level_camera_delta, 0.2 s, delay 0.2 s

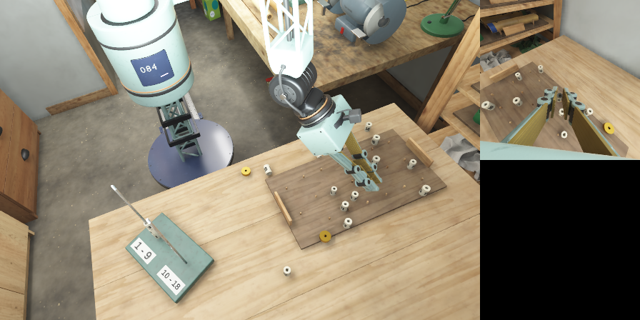R 261 701 403, 58 74 -35, -52 0 -86, 14. Camera 805, -10 81 58, 99 12 0

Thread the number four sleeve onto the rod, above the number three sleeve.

R421446487500521501486
